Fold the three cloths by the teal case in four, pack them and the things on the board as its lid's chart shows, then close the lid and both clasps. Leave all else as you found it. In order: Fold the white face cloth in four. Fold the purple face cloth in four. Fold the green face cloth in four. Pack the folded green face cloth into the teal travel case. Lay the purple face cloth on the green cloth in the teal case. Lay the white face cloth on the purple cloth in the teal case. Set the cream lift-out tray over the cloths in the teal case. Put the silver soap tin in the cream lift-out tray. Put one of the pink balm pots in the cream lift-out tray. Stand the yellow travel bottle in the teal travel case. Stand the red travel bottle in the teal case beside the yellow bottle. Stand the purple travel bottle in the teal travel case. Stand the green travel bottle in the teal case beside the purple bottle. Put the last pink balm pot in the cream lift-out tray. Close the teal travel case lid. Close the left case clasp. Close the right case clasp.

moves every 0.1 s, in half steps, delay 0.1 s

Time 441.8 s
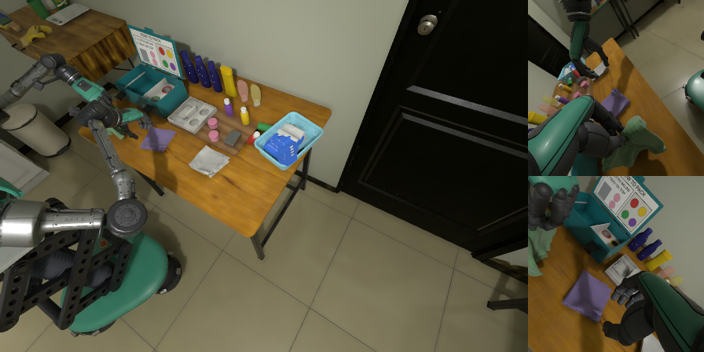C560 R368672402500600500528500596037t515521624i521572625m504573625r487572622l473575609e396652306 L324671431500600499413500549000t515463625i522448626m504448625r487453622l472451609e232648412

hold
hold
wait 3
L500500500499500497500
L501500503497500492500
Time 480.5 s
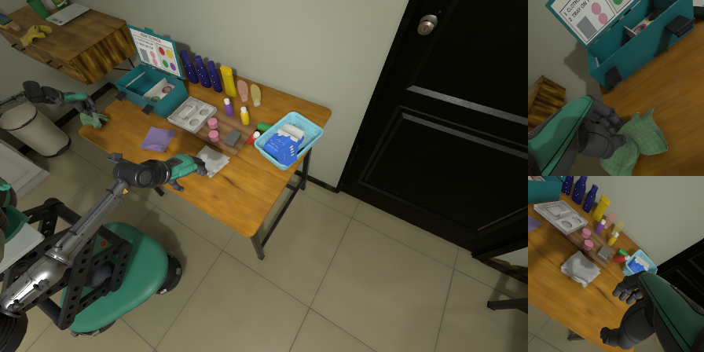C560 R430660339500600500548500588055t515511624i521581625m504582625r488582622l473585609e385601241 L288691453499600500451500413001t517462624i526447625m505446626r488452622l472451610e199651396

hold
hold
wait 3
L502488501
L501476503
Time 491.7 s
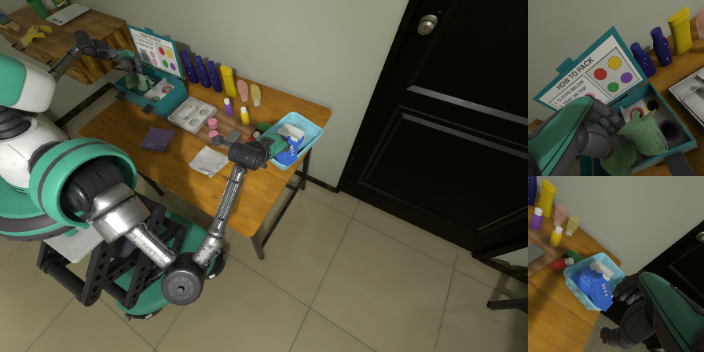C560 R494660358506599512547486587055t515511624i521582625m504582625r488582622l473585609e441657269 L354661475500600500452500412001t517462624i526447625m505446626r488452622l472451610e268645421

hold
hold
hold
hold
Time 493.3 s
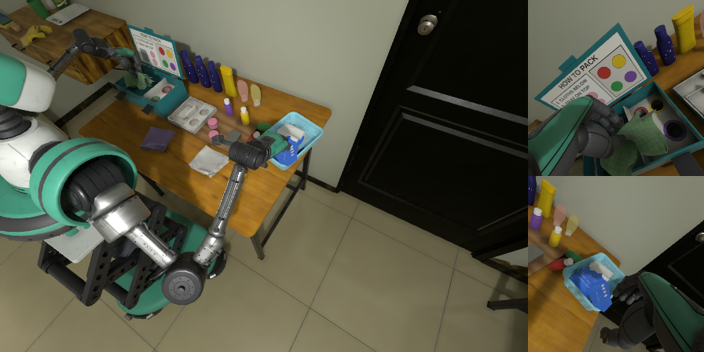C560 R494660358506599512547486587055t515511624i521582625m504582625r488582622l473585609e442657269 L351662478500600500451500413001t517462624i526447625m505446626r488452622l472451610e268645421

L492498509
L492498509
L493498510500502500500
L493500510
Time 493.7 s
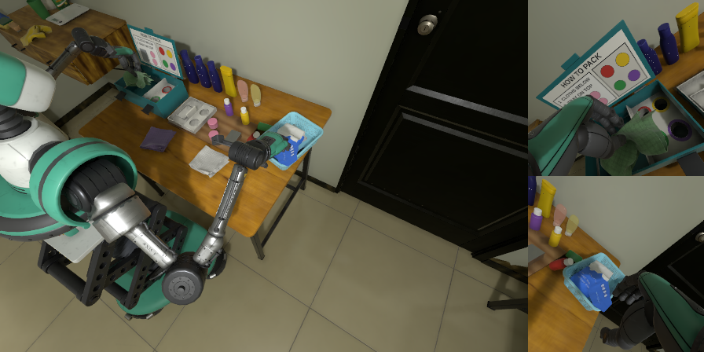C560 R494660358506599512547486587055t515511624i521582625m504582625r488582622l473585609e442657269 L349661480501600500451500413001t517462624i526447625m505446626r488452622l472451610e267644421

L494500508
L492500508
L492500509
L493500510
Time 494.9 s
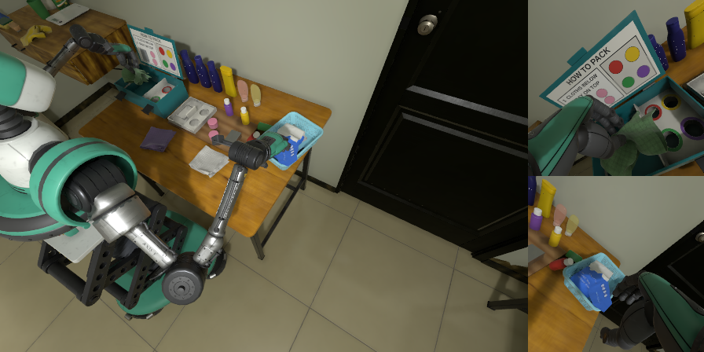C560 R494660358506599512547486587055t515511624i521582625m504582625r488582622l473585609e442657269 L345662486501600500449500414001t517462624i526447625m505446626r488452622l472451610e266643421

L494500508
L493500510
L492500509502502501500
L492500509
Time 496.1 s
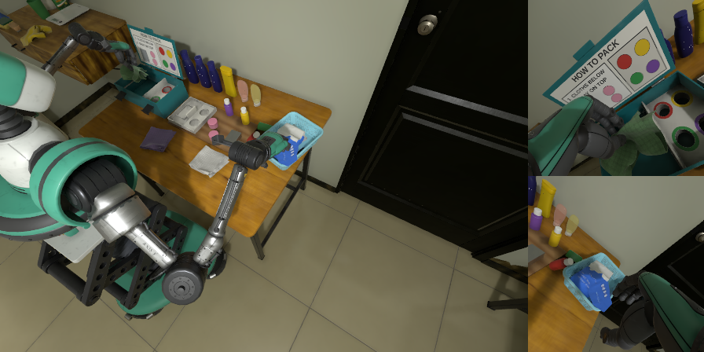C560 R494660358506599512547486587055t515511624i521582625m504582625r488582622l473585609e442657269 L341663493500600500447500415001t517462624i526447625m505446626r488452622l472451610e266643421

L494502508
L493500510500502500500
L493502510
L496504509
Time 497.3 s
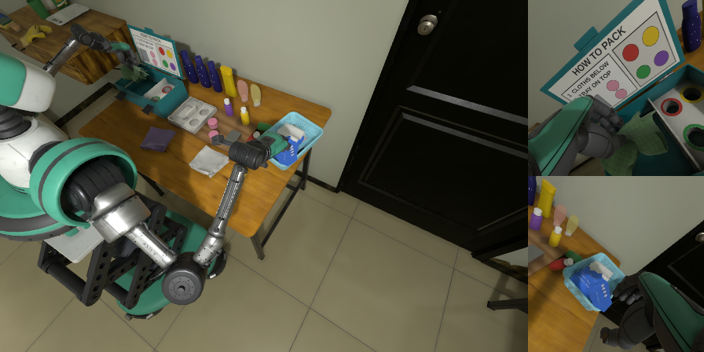C560 R494660358506599512547486587055t515511624i521582625m504582625r488582622l473585609e442657269 L338667498500600500447500415001t517462624i526447625m505446626r488452622l472451610e267643421

L495508507
L495508507
L497506507
L498508506
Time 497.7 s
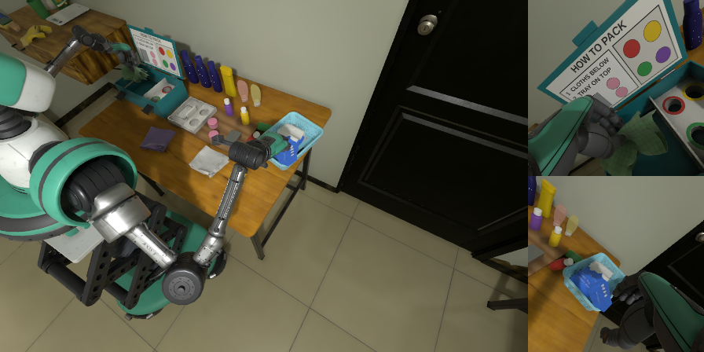C560 R494660358506599512547486587055t515511624i521582625m504582625r488582622l473585609e442657269 L338668500500600500446500416001t517462624i526447625m505446626r488452622l472451610e267644421

L498508504
L499510502
L499510502
L499512502
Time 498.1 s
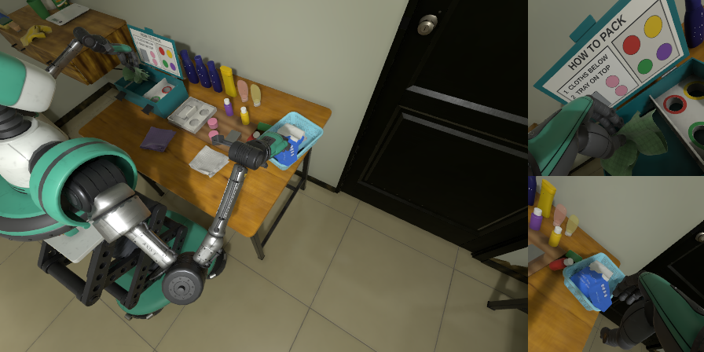C560 R494660358506599512547486587055t515511624i521582625m504582625r488582622l473585609e442657269 L338670500500600500446500416001t517462624i526447625m505446626r488452622l472451610e267644421

L499512502
L499510502
L499510502
L499512502
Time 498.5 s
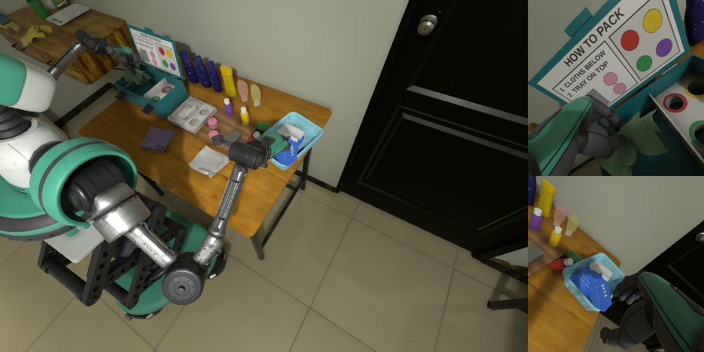C560 R494660358506599512547486587055t515511624i521582625m504582625r488582622l473585609e442657269 L337673501500600500446500416001t517462624i526447625m505446626r488452622l472451610e267645421

L499512502
L499510502
L500510500
L500512500
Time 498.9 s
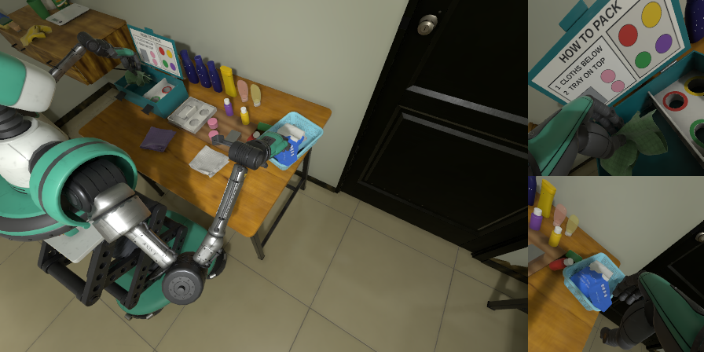C560 R494660358506599512547486587055t515511624i521582625m504582625r488582622l473585609e442657269 L337676501500600500446500416001t517462624i526447625m505446626r488452622l472451610e267646420

L500512500
L500510500
L500510500500502500500
L500510500
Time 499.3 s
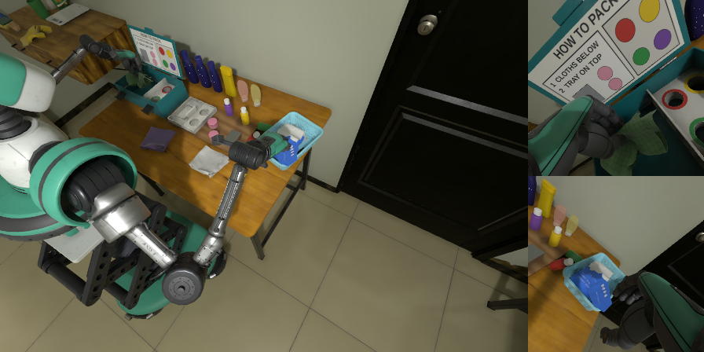C560 R494660358506599512547486587055t515511624i521582625m504582625r488582622l473585609e442657269 L337678501500600500446500416001t517462624i526447625m505446626r488452622l472451610e267646420

L500512500
L500512500
L500512500
L500510500
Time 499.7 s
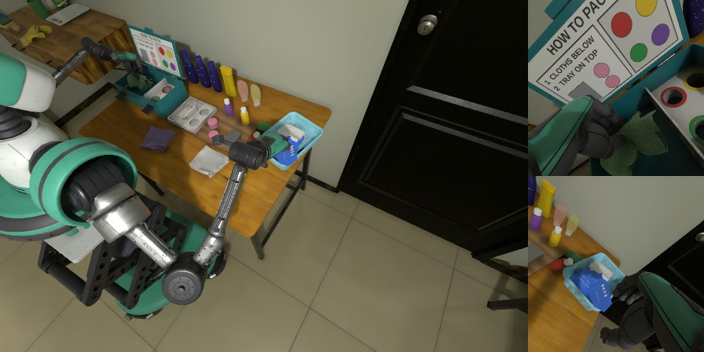C560 R494660358506599512547486587055t515511624i521582625m504582625r488582622l473585609e442657269 L337680501500600500445500416001t517462624i526447625m505446626r488452622l472451610e267647420

L501510498
L501510498
L500512500
L500512500
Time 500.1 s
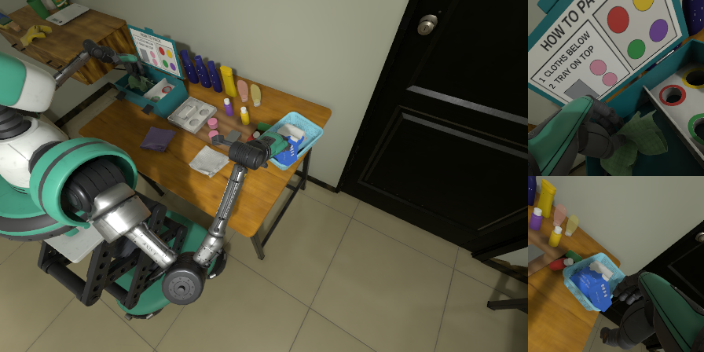C560 R494660358506599512547486587055t515511624i521582625m504582625r488582622l473585609e442657269 L337683501500600500445500416001t517462624i526447625m505446626r488452622l472451610e267648419

L500512500
L500512500
L500512500
L500508500
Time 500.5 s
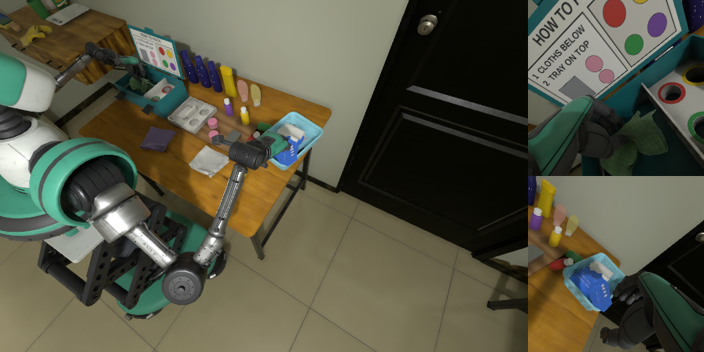C560 R494660358506599512547486587055t515511624i521582625m504582625r488582622l473585609e442657269 L338685501500600500445500416001t517462624i526447625m505446626r488452622l472451610e267649419

L498504499
hold
hold
L500498500
hold
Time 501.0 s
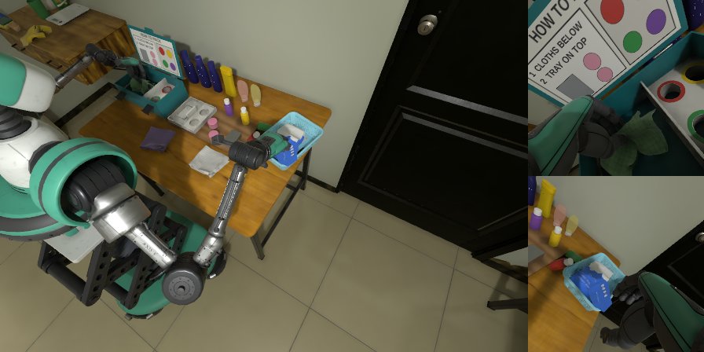C560 R494660358506599512547486587055t515511624i521582625m504582625r488582622l473585609e442657269 L337686501500600500445500416001t517462624i526447625m505446626r488452622l472451610e267649418

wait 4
L501500503
L504500506503500497500
L506500507508500497500
L504500506509500495500
L504500506509500493500
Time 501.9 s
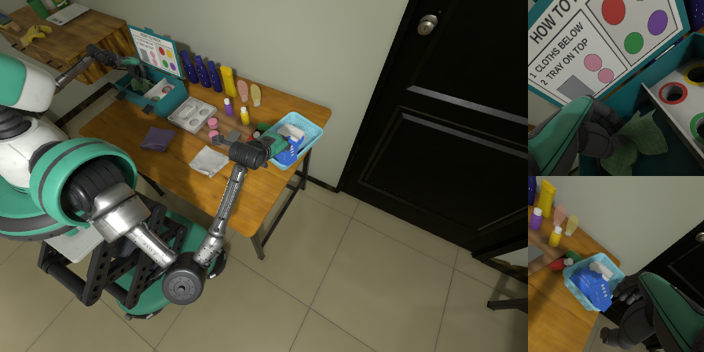C560 R494660358506599512547486587055t515511624i521582625m504582625r488582622l473585609e442657269 L338686502502600503446503416001t517462624i526447625m505446626r488452622l472451610e267650418

L502502505509500493500
L501504503510500496500
L499506502509500495500
L502506501509500495500
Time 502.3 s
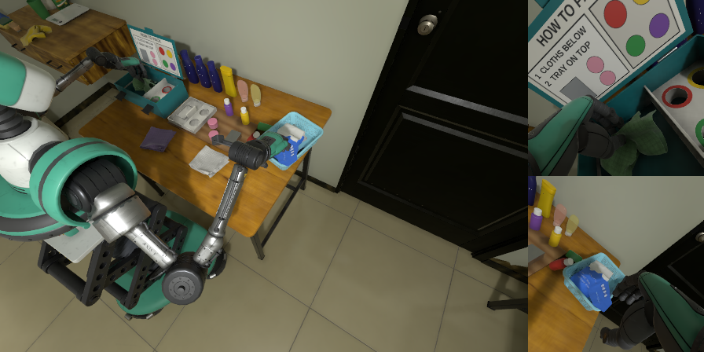C560 R494660358506599512547486587055t515511624i521582625m504582625r488582622l473585609e442657269 L339687504506599509446511417001t517462624i526447625m505446626r488452622l472451610e266650417

L501508498507500494500
L498514495
L496522494
L496522494499500502500
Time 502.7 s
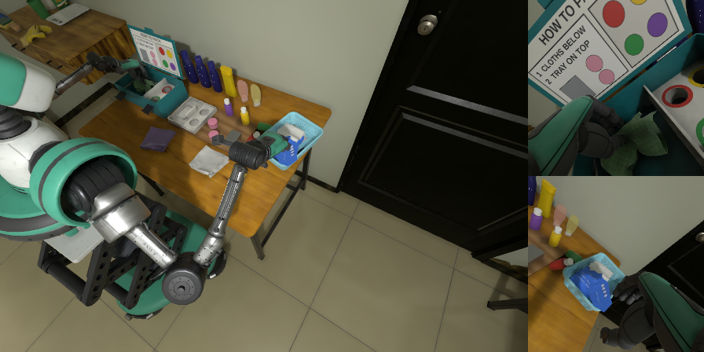C560 R494660358506599512547486587055t515511624i521582625m504582625r488582622l473585609e442657269 L339689504509599514447517417001t517462624i526446625m505446626r488452622l472451610e264651414

L495522491494500504500
L494520489491500505500
L492518488491500507500
L492518488491500507500
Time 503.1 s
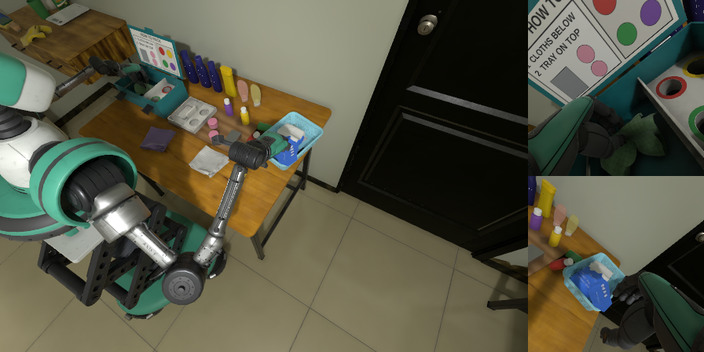C560 R494660358506599512547486587055t515511624i521582625m504582625r488582622l473585609e442657269 L338694502507599511446513417001t517462624i526447625m505446626r488452622l472451610e264652414

L494516489491500507500
L496516490491500507500
L496516490491500505500
L495514491492500503500
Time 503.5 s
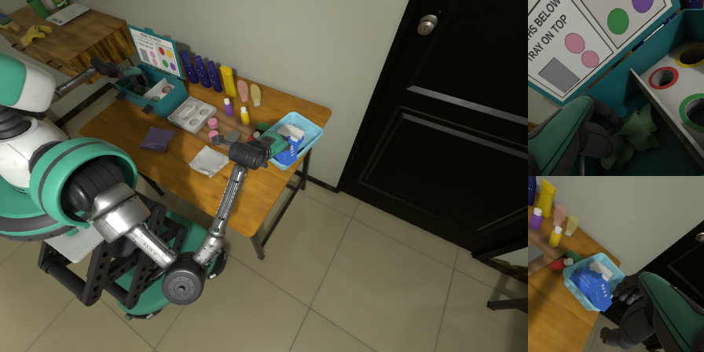C560 R494660358506599512547486587055t515511624i521582625m504582625r488582622l473585609e442657269 L336697499502600504446504416001t517462624i526447625m505446626r488452622l472451610e264652414

L497512492494500504500
hold
hold
hold
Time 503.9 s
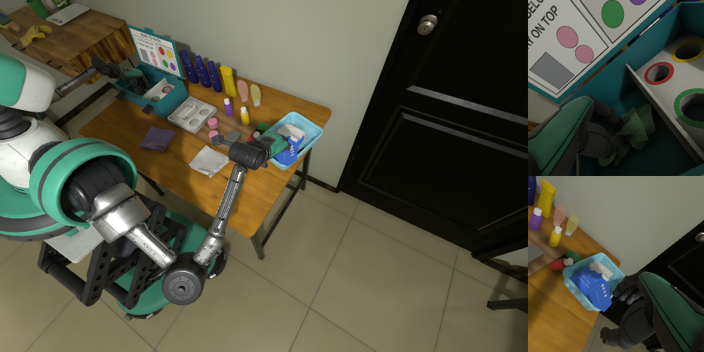C560 R494660358506599512547486587055t515511624i521582625m504582625r488582622l473585609e442657269 L336699498500600501446500416001t517462624i526447625m505446626r488452622l472451610e265652415

hold
Lt501473487i494512494m500507496r499496501l499495501
L498506499t499497497i495496499m499490499r499482502l497483502
Lt498520500i496477500m499477500r499471502l499470501
Lt499529501i498477500m499473500r501474499
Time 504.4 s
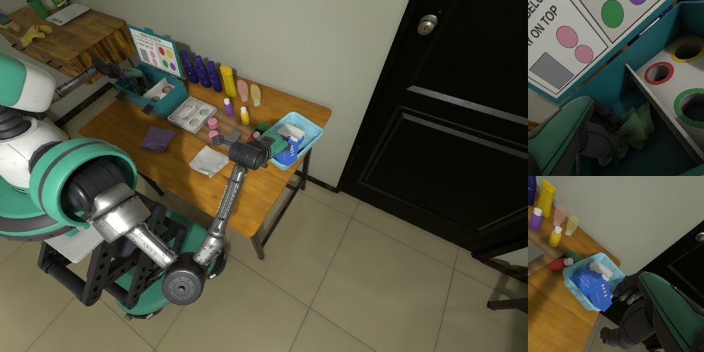C560 R494660358506599512547486587055t515511624i521582625m504582625r488582622l473585609e442657269 L336699498500600500446500416002t516461624i523444625m505444625r487446623l471445611e265652415

Lt499529501i498475500m500480500l502485499
Lt500513500m500491499r501492498l502492498
Li500495500r500495499l502494498
Lt500499500i500501500
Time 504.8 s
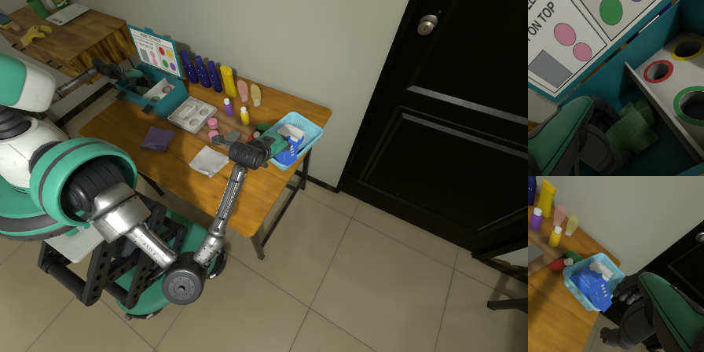C560 R494660358506599512547486587055t515511624i521582625m504582625r488582622l473585609e442657269 L336700498500600500446500416057t515490624i521417625m504418625r488420622l471419611e265652415

hold
Li500501500
L500500500
L502502501
L502504501
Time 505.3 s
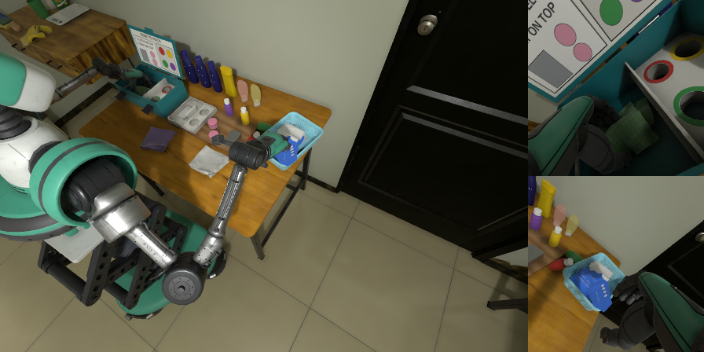C560 R494660358506599512547486587055t515511624i521582625m504582625r488582622l473585609e442657269 L336700498500600500446500416056t515489624i521417625m504417625r487417622l473415609e265652415

hold
L499504502
hold
hold
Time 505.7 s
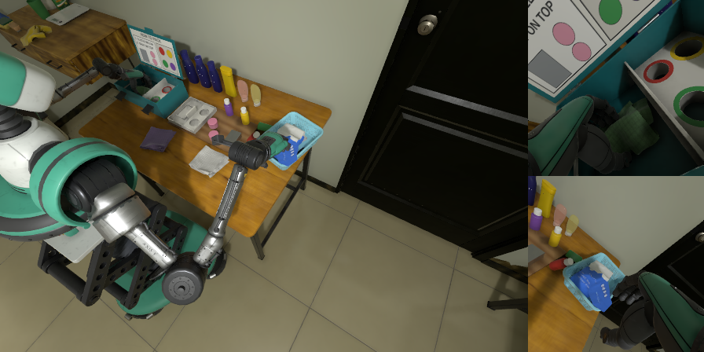C560 R494660358506599512547486587055t515511624i521582625m504582625r488582622l473585609e442657269 L336700498500600500446500416056t515489624i521418625m504418625r487417622l473415609e266653415

L502502501m500500501
L501504503
hold
hold
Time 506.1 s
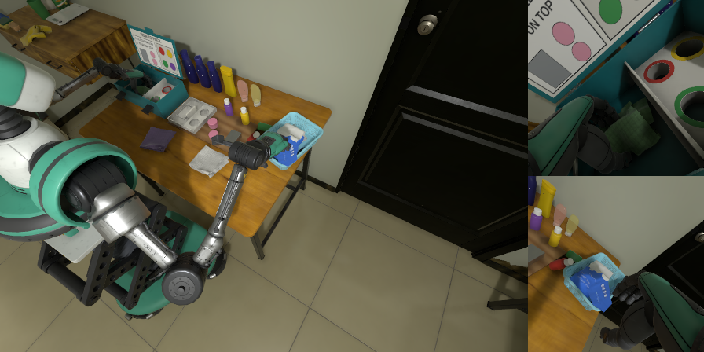C560 R494660358506599512547486587055t515511624i521582625m504582625r488582622l473585609e442657269 L336700498500600500446500416055t515489624i521418625m504419625r487417622l473415609e266653415

hold
L501504503
Lm500498500
hold
Li501498500
L501504503498500499500m500497501
hold
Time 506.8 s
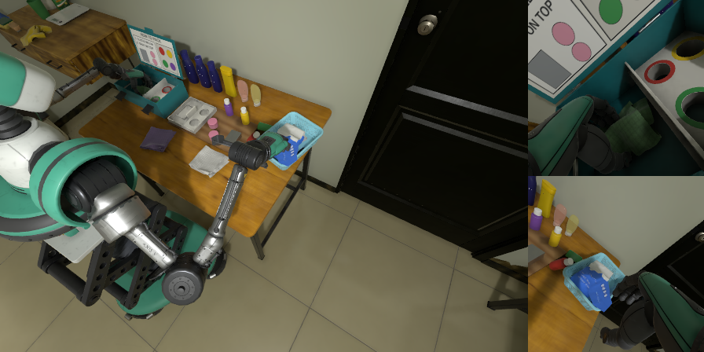C560 R494660358506599512547486587055t515511624i521582625m504582625r488582622l473585609e442657269 L336700499500600501446500416055t515489624i521418625m504418625r487417622l473415609e266653415

hold
hold
L500492500i500499501
L500480500497500501500
L502462501i499500500
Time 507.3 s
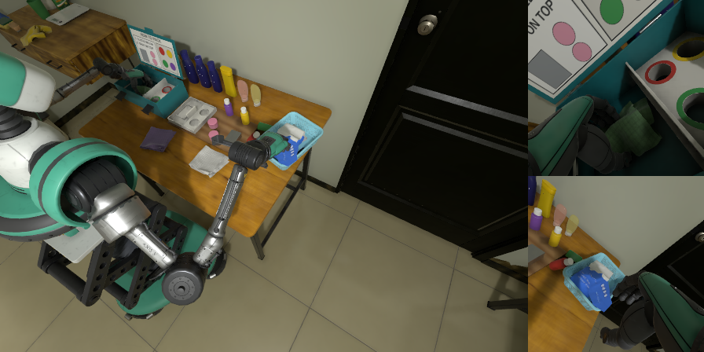C560 R494660358506599512547486587055t515511624i521582625m504582625r488582622l473585609e442657269 L336700499500600500446500416057t515489624i522417625m504417626r487417622l473415609e266653415

L499450502m500501499
L496444505i500501499
L491448505
L491456507
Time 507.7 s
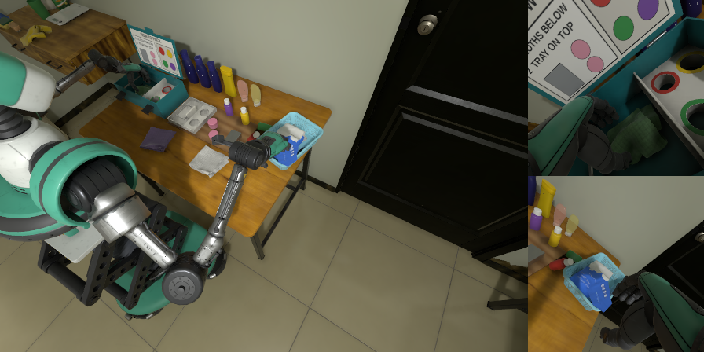C560 R494660358506599512547486587055t515511624i521582625m504582625r488582622l473585609e442657269 L336691499500600499446499416057t515489624i521417625m504417625r487417622l473415609e266650417

L491470505
L495484502
hold
hold
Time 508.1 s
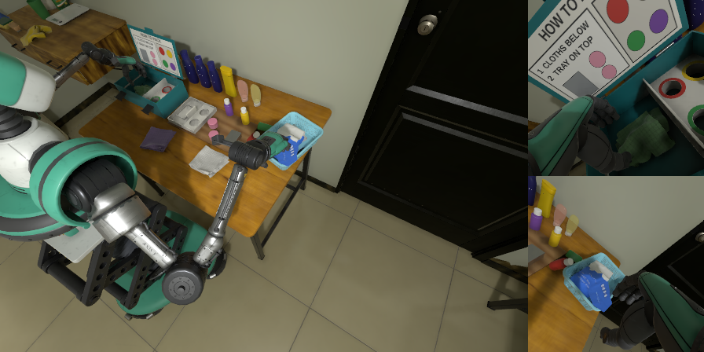C560 R494660358506599512547486587055t515511624i521582625m504582625r488582622l473585609e442657269 L334684500500600499446499416056t515489624i521418625m504417625r487417622l473415609e265648418

L500500500
Lt500497500i500503500m500503500r500503500l500503500
L505508498t500495500i500505500m500508500r500508500l500506500
L511518494t500495500i500505500m500510500r500505500
L515532491502500501500t500496500i500505500m500505500r500505500l500505500
L517540492t500496500i500505500m500503500r500504500l500505500
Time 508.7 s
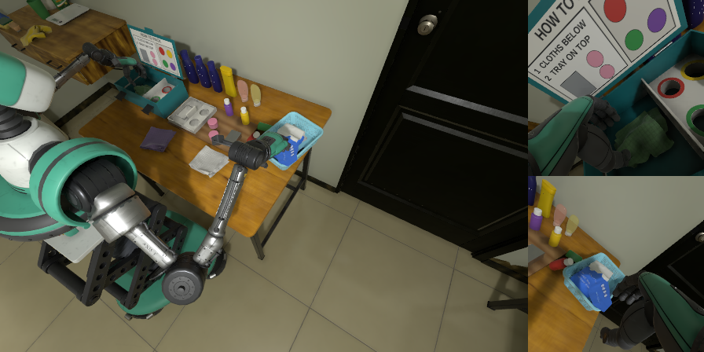C560 R494660358506599512547486587055t515511624i521582625m504582625r488582622l473585609e442657269 L335686500500600499446499416047t515485624i521422625m504424625r487423622l473420609e266649418

L513546495t500496500
L506546496t500496500i500503500
L501538498t500494499i500502500m500502500
L500528500t500499500i500501500m500501500
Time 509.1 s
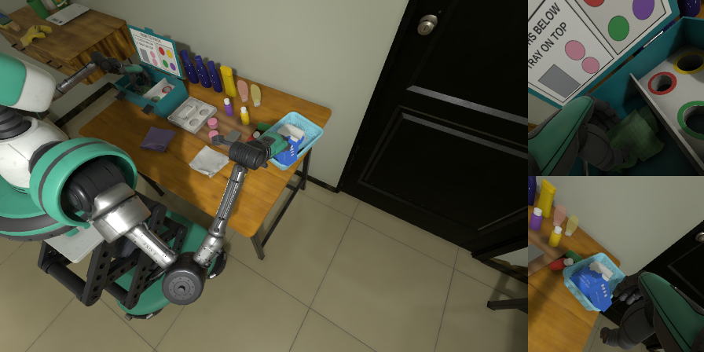C560 R494660358506599512547486587055t515511624i521582625m504582625r488582622l473585609e442657269 L338695499499600500446500416038t515480624i521427625m504427625r487427622l473425609e267652416

L500516500t500495499i500502500m500501500
Lt500501500i500500501m500499500
Li500499500
Li500499500
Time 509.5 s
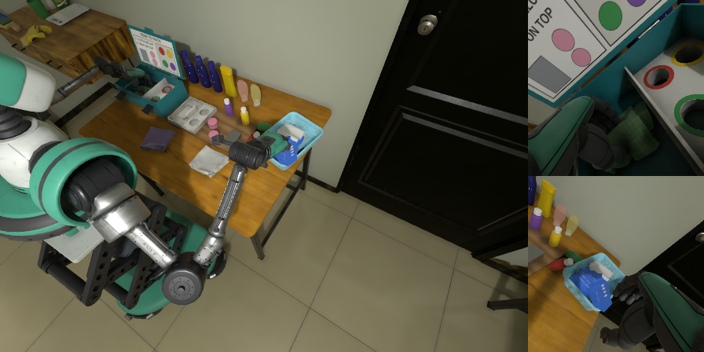C560 R494660358506599512547486587055t515511624i521582625m504582625r488582622l473585609e442657269 L338699499500600500446500416034t515477624i521428626m504428625r487427622l473425609e268653416

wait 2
L500500500
L500504500
L500506500
L500506500
L500506500
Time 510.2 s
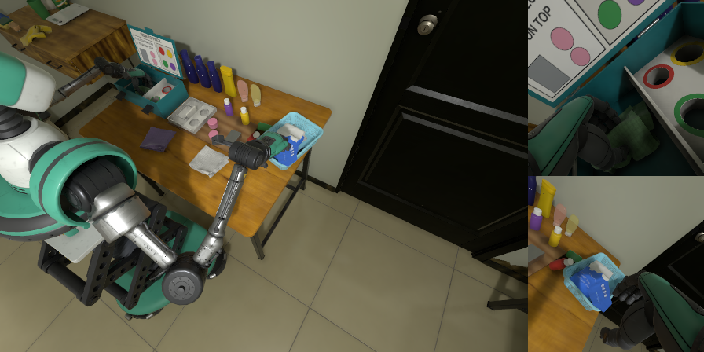C560 R494660358506599512547486587055t515511624i521582625m504582625r488582622l473585609e442657269 L338700499500600500446500416036t515478624i521428625m504427625r487427622l473425609e268654416

L499508497
hold
hold
hold
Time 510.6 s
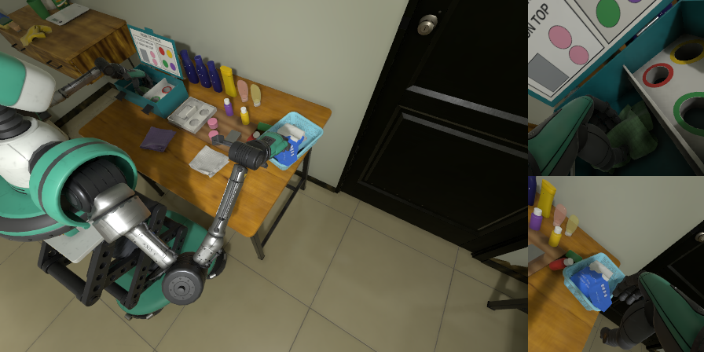C560 R494660358506599512547486587055t515511624i521582625m504582625r488582622l473585609e442657269 L338700499500600500446500416036t515478624i521428625m504427625r487427622l473425609e268654415

L500506500m500501501
hold
L498508499
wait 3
Lt500506501i499492501m500493500r500494500l500494500
L499510497t500512501i499485501m500485500r500489500l500490500
Lt500518500i499476499m500478499r500486500l500485499
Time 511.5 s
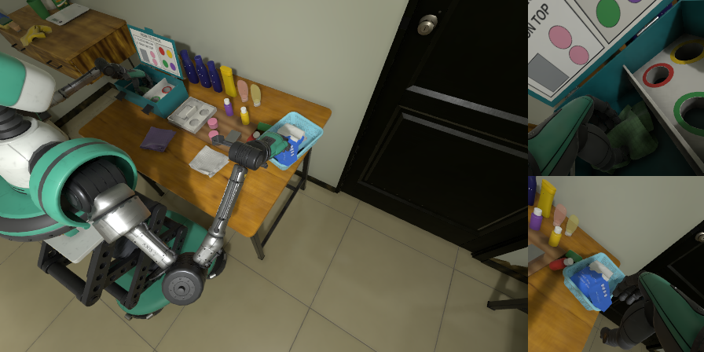C560 R494660358506599512547486587055t515511624i521582625m504582625r488582622l473585609e442657269 L338701499500600501446501416039t515481624i521427625m504426625r487424622l473422609e268654415

Lt500516499i500475498m500478499r500488500l500488499
Lt500509500i500480498m500483499
Lt500502500i500491499
Li501505501
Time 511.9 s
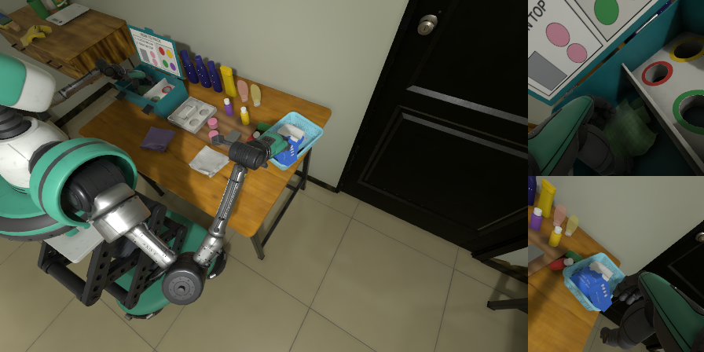C560 R494660358506599512547486587055t515511624i521582625m504582625r488582622l473585609e442657269 L338701499500600500446500416081t515498624i520400624m504404624r487410622l472407608e268654415

L500504500t500494500i501509502m500502501r500502500l500502501
L502506501t501485500i500513502m500507501
L500508500t501476499i500515502m500510501
Lt501480498m500510500r500502500l500502501
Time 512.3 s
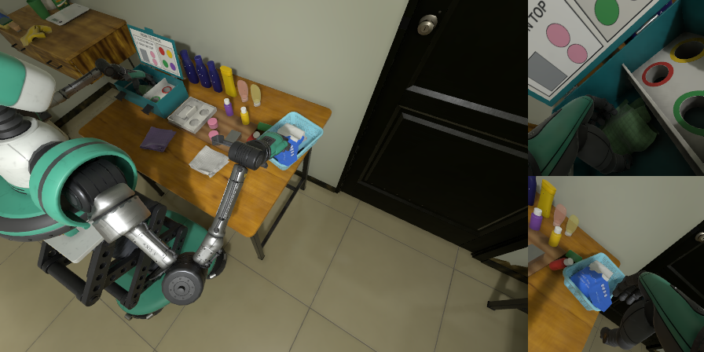C560 R494660358506599512547486587055t515511624i521582625m504582625r488582622l473585609e442657269 L338701499500600501446501416069t515490625i521407626m504405625r487411622l472409609e268654415

Lt501489499i500510500m500508500r500504500l500504500
L499510497i500510499m500507500r500508500l500508500
Lt500504500m500505500r500508500l500507500
L498510495t500504500m500505500r500506500l500505499
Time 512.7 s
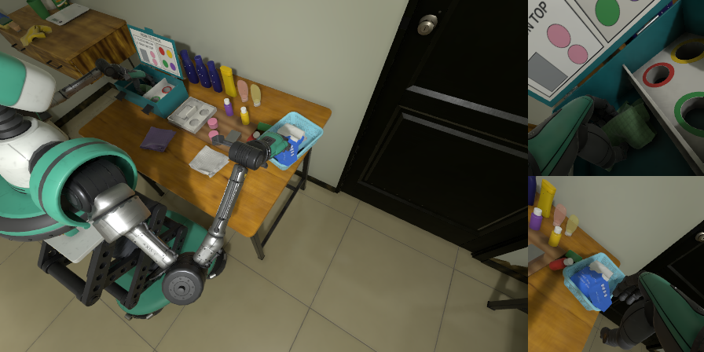C560 R494660358506599512547486587055t515511624i521582625m504582625r488582622l473585609e442657269 L338701499500600501446501416047t516475624i521413625m504414625r487417622l473417610e268654415

Lt499504500m500505500r500504500l500503499
Lt499504501i500505500m500504500
L497512497i500504500
Lt500503500
Lt500503500r500501500
Lt500504500
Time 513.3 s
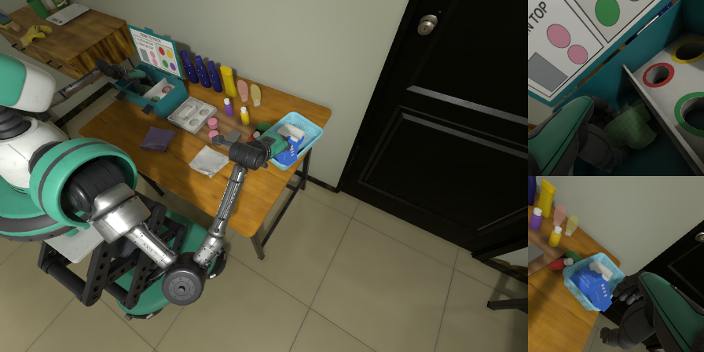C560 R494660358506599512547486587055t515511624i521582625m504582625r488582622l473585609e442657269 L338701499500600501446501416049t515480624i521415625m504416625r488422622l473421609e268654415

L495508496493500501500
L494500498487500501500t500504500r500499500l500498500
L496496498482500501500t500504500i500504500r500497500l500497500
L497494501480500502500t500504500i500504500m500503500l500496500
L497498501482500501500i500503500m500503500r500497500
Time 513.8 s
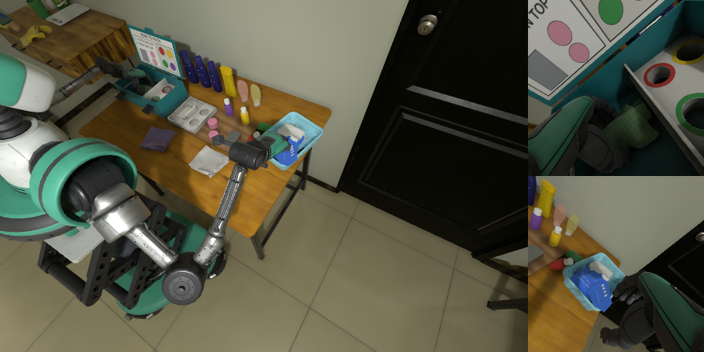C560 R494660358506599512547486587055t515511624i521582625m504582625r488582622l473585609e442657269 L338701499500600495445496416052t515484624i521417625m504417625r488421622l473419609e269654417

L497504501485500500500i500503500m500503500
L498508499489498500500i500502500m500503500
Lt500500501m500504501r500499499
L499510497497500501500
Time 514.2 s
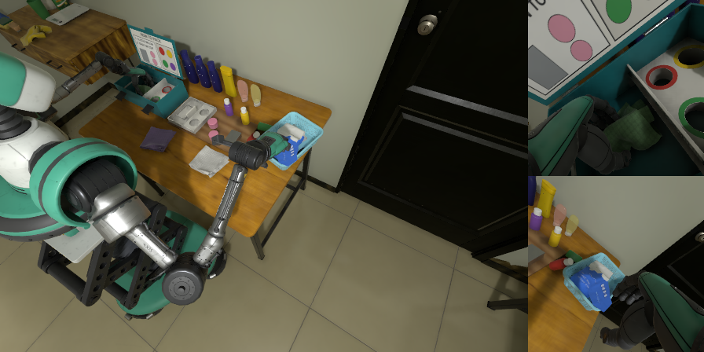C560 R494660358506599512547486587055t515511624i521582625m504582625r488582622l473585609e442657269 L338700499500599485446488417053t515487624i521420625m504418625r488419622l473417609e273653419

Lm500504501
Li500500501m500504501
Li500499500r500501501
hold
L497508497
L497506497
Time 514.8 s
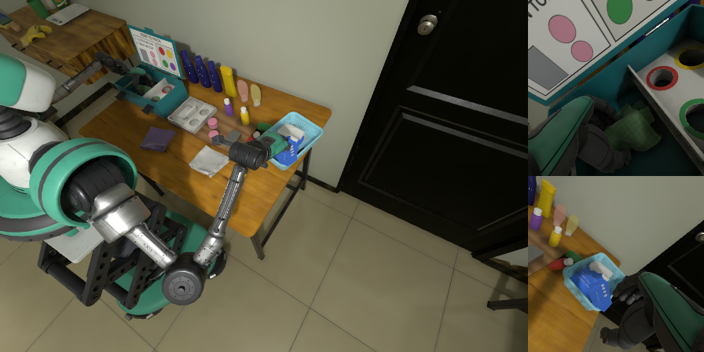C560 R494660358506599512547486587055t515511624i521582625m504582625r488582622l473585609e442657269 L338700500501599485445488417052t515487625i521420625m504419625r488419622l473417609e273653419

L497504497m500504500
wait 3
Lt498510500
Lt497515500
Lt497517499
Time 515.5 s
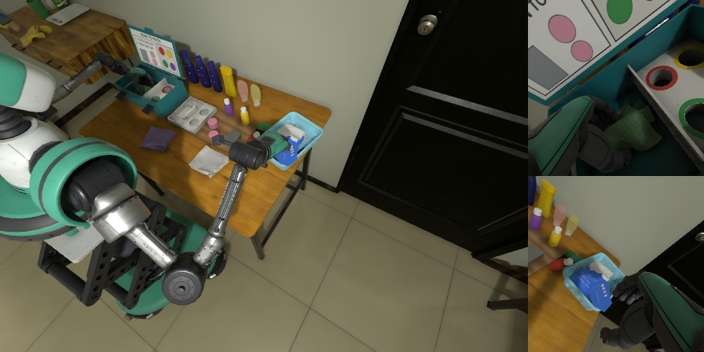C560 R494660358506599512547486587055t515511624i521582625m504582625r488582622l473585609e442657269 L338700499500599485445487417054t515488625i521419625m504420626r488419622l473417609e273653419

Lt497515498
Lt498514497
Lt498511497
hold
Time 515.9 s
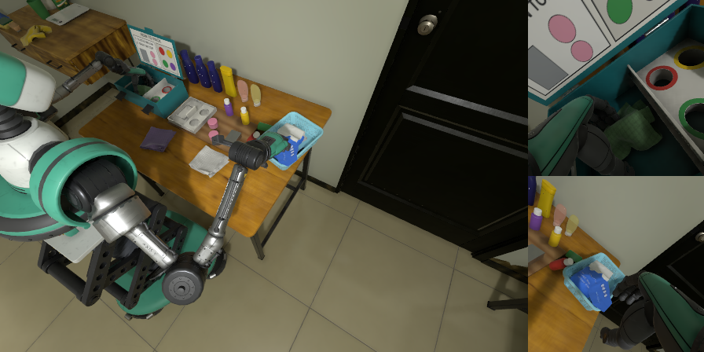C560 R494660358506599512547486587055t515511624i521582625m504582625r488582622l473585609e442657269 L338700499500599485445487417076t511511623i521419625m504420626r488419622l473417609e273653419

hold
hold
Li500509501r499510500
Li502508501r498512499
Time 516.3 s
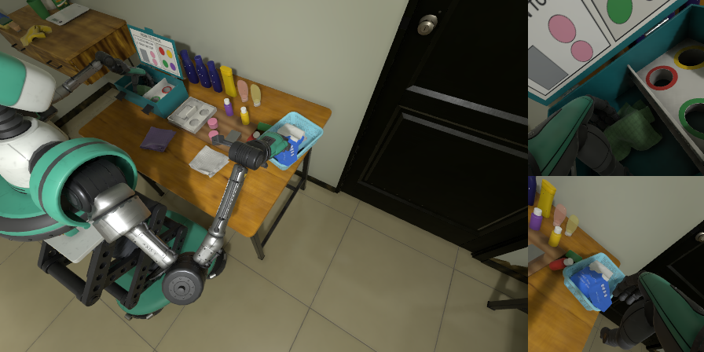C560 R494660358506599512547486587055t515511624i521582625m504582625r488582622l473585609e442657269 L338700499500599485445487417081t510515621i521420625m504420626r487420622l473417609e273653419

Li502514498r499514497
Li501514497r500514496
Li499514496r501513495
Li499514495r502513495
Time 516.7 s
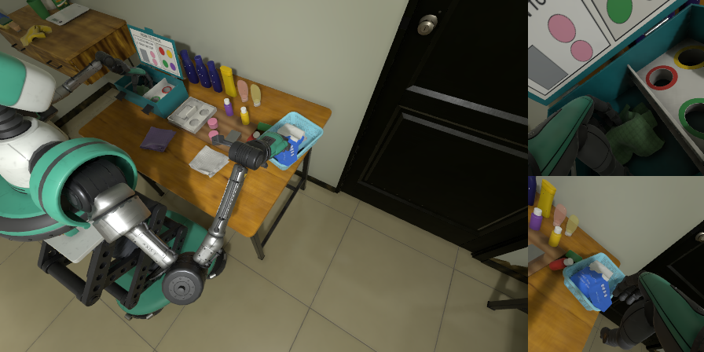C560 R494660358506599512547486587055t515511624i521582625m504582625r488582622l473585609e442657269 L338700499500599484445487417072t510515621i523435624m504422625r486438619l472417609e273653419

Li499513495r502512494
Li499513494r502511493
Li498512494r501511494
Li499511494r501509495
